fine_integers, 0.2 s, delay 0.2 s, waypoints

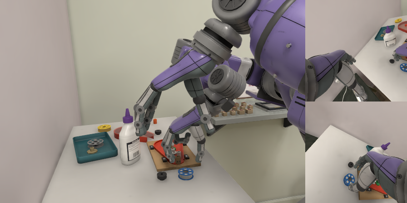R 423 100 957, 0 0 -100, 98 -20 0, 52, tips 15 13 124, 24 80 125, 7 81 125, -10 40 66. L 458 285 1108, 0 0 -100, -98 20 0, 96, tips 15 12 123, 21 -106 124, 4 -106 125, -13 -107 122. Base. Camera 491 721 1261, 1 -97 -23, -100 0 -5
42310,10026,95667,-24341,-19828,43,5245,1484,1291,12444,2385,7994,12510,675,8078,12516,-980,4042,6575,45807,28528,110797,19911,-24294,-14,9600,1501,1201,12308,2111,-10568,12423,397,-10622,12529,-1255,-10689,12155,0,0,0

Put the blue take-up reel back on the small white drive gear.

42225,9964,93493,-24410,-19699,1,5292,1492,1260,12439,2353,7910,12504,671,7997,12512,-983,4063,6562,45837,28478,110818,20006,-24243,32,9600,1501,1201,12308,2111,-10568,12423,397,-10622,12529,-1256,-10689,12155,34,58,4
